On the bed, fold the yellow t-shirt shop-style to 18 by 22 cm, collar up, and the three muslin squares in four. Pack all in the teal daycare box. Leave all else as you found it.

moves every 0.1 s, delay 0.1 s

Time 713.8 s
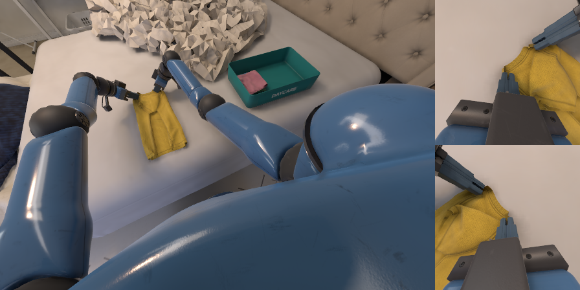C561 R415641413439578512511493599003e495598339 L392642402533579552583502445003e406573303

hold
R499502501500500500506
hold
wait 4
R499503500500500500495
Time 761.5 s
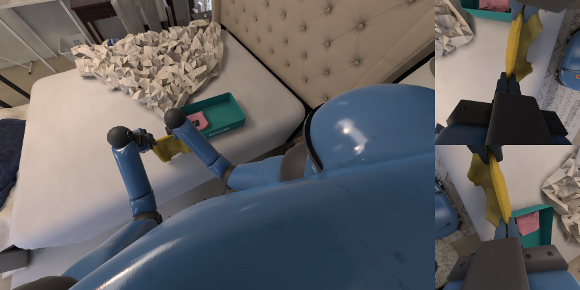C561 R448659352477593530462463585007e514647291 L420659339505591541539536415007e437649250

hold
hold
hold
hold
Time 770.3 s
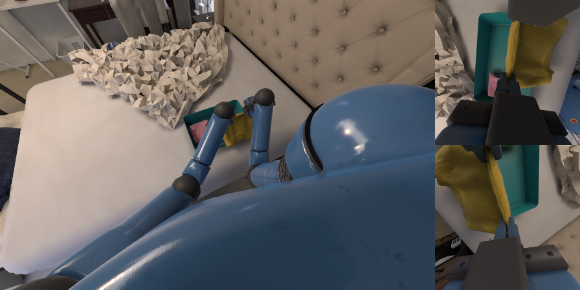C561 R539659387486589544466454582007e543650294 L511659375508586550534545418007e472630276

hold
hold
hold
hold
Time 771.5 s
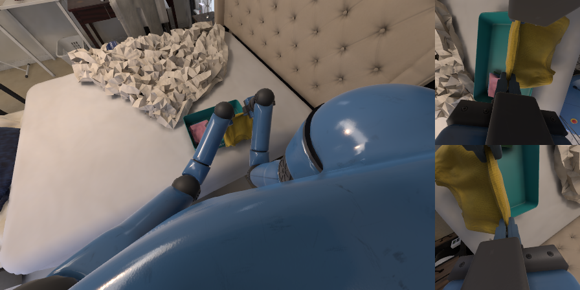C561 R539660387486589543466454582007e543650294 L511660375508586550534545417007e472630276

R495509508501500501500 L495508508501500500500
R494510509 L494510510
R494511510 L494511511501500500500
R494511511501500500500 L495511511501500501500
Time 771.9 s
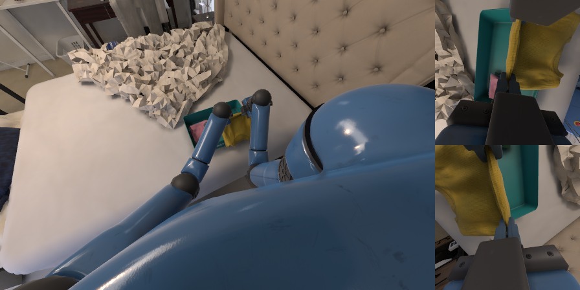C561 R537663391485589544467454582007e543650294 L509663379508586551534546418007e471629278

R494511511501500501500 L494511510502500501500
R495511511501499501500 L494511511
R495511511 L495512511
R495511511501500501500 L496511511501500500500
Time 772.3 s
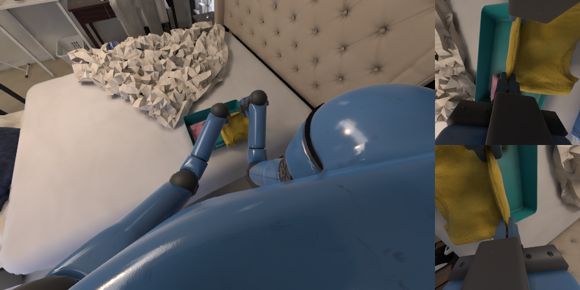C561 R535668396484588545466453581007e542650296 L506668384507585552534547419007e471627280

R495511511 L495511511
R496511511502500501500 L495511511501500500500
R496511511 L495511511502500501500
R496511510 L496511510
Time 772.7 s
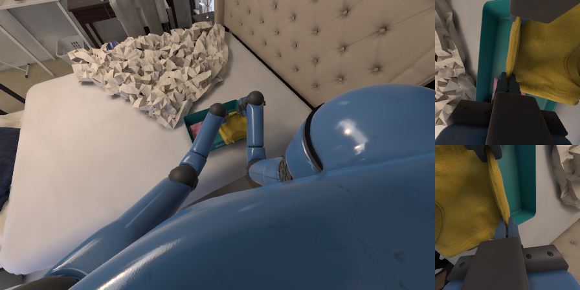C561 R533672401483587546467451581007e542649298 L504672389507584553534548419007e470624283

R497509509501500501500 L497509509501500500500
R498506507 L498506507
R499504504 L499505504501500500500
R499502502
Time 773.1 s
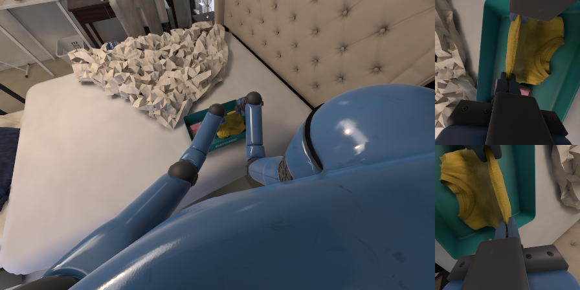C561 R531676404482587547467450580007e542648300 L503676392507584554533549420007e470621286

hold
hold
hold
L500501501
hold
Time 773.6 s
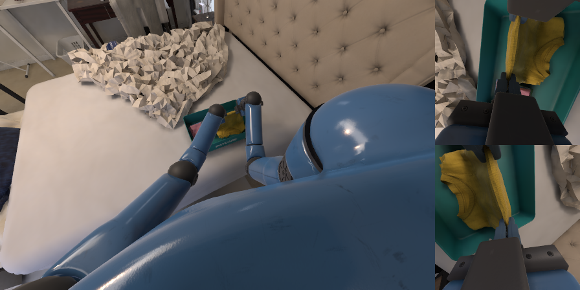C561 R531676405482587547467450580007e542648300 L503676393507583555533550420007e470621286

hold
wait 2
R501501498 L501501498
R502501496 L502501496
R503501492499500500500 L503501493499500500500
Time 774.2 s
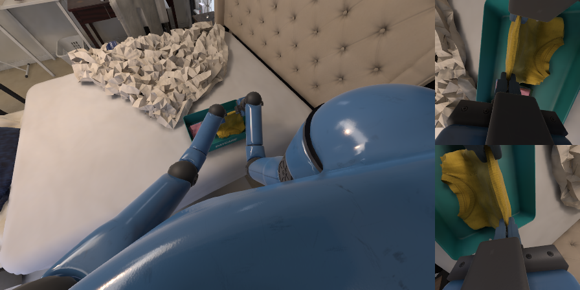C561 R531676404482587547467450580007e542648300 L503676392507583555533550420007e470621286

R505501490 L505500489
R506500488499500499500 L506501487499501499500
R506501486 L506501487
R506501486499499499500 L506501486499500500500
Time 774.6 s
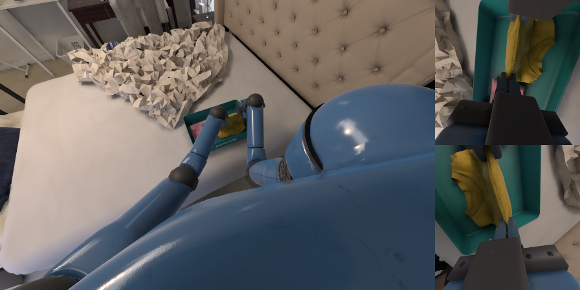C561 R534676400483588545467452581007e542649297 L505676388508584554533548419007e470625283

R506500486 L507500486499500500500
R506501486499500500500 L507501486498500499500
R506501486499500499500 L506501486
R506501487499500499500 L505501487
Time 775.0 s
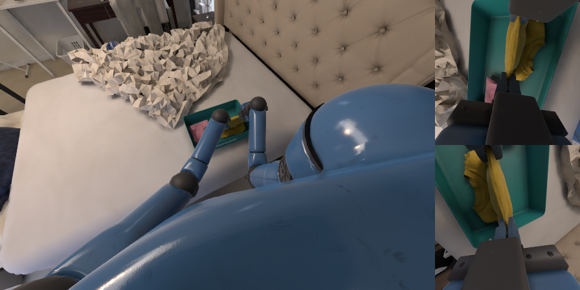C561 R536676393483588544466453581007e543651292 L508676381508585552534546418007e471629278

R505501489499500500500 L505501489499500500500
R504501492499500500500 L504501492
R503501495 L503501495
hold
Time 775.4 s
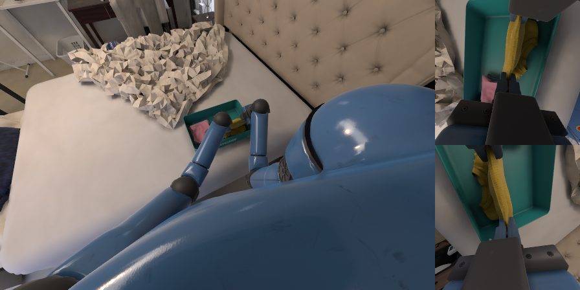C561 R538676389484589543466454582007e543652289 L510676377508586551534546418007e471631275

hold
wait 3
R500501498 L501500498500500499500
R501501497500499499500 L502500496499499499500
R503500495500498498500 L504500492499498499500
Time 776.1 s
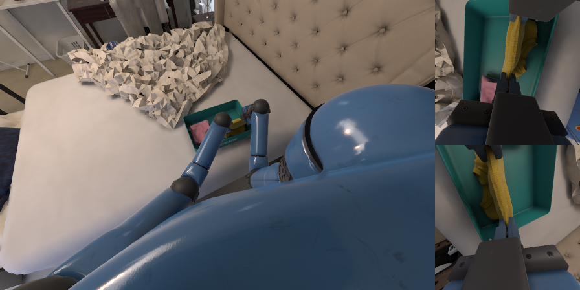C561 R538676388484589542466455582007e543652288 L510675376509586551534545418007e471632275

R504500493500497498500 L505500489499497498500
R504500491499497498500 L506500487499496497500
R504500491499497498500 L507499486499496497500
R504500491500497498500 L507499486499497498500
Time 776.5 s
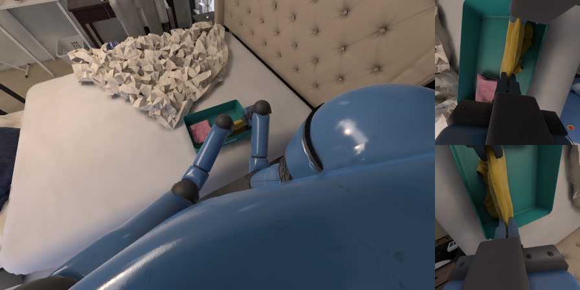C561 R540675386485590541461456581007e543652287 L512675372509586550539543418007e471634272

R504501492500497498500 L506500488499497498500
R503501495 L505500492
R502500497500499499500 L503500495500499499500
L501501498500499499500
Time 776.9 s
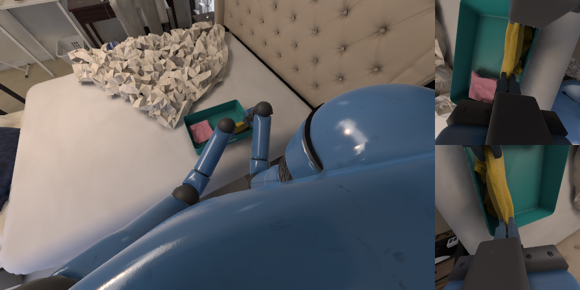C561 R541675383486590540457458580007e543652285 L515674367510587549544541420007e471636269

hold
hold
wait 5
R499502502 L499501502
R498502504501500501500 L498502504501501501500
